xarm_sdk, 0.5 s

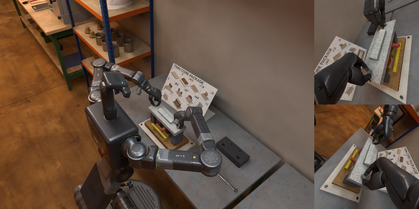R 375 -73 1056, 1 -1 -100, 4 100 -1, 0, tips 13 35 124, 17 57 125, 6 43 70, -10 40 62, -21 39 56. L 364 164 1055, 0 1 -100, -74 67 1, 1, tips 15 -37 124, 16 -60 124, 7 -45 63, -10 -43 56, -22 -42 51. Base. Camera -285 -828 2185, 40 60 -69, 83 -56 0
right.set_servo_cartesian([375.2, -73.0, 1056.1, -179.7, 0.6, 177.9])
right.set_gripper_position(4)
right.move_thumb(12.6, 34.9, 124.3)
right.move_index(16.5, 57.4, 125.5)
right.move_middle(6.1, 43.5, 70.3)
right.move_ring(-10.2, 40.1, 62.0)
right.move_little(-20.9, 39.4, 56.0)
left.set_servo_cartesian([363.9, 164.2, 1055.3, 179.7, 0.5, -132.3])
left.set_gripper_position(7)
left.move_thumb(14.8, -36.5, 123.7)
left.move_index(15.7, -59.8, 124.4)
left.move_middle(6.8, -44.8, 63.2)
left.move_ring(-9.8, -42.5, 56.1)
left.move_little(-21.9, -42.2, 51.0)
base.move(0.0, 0.0, 0.0)

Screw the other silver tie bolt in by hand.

right.set_servo_cartesian([374.8, -73.0, 1054.2, -180.3, 0.4, 160.0])
right.move_thumb(19.7, 48.3, 120.0)
right.move_index(17.8, 46.7, 121.6)
right.move_middle(6.1, 43.6, 64.6)
right.move_ring(-10.1, 41.1, 56.5)
right.move_little(-21.2, 40.5, 52.0)
left.set_servo_cartesian([364.9, 163.6, 1054.7, 180.3, 0.1, -149.8])
left.set_gripper_position(0)
left.move_thumb(15.1, -47.5, 120.7)
left.move_index(17.6, -49.1, 121.6)
left.move_middle(6.7, -44.8, 63.3)
left.move_ring(-10.7, -43.3, 55.5)
left.move_little(-21.5, -42.2, 50.9)
base.move(-0.1, -0.1, 0.0)
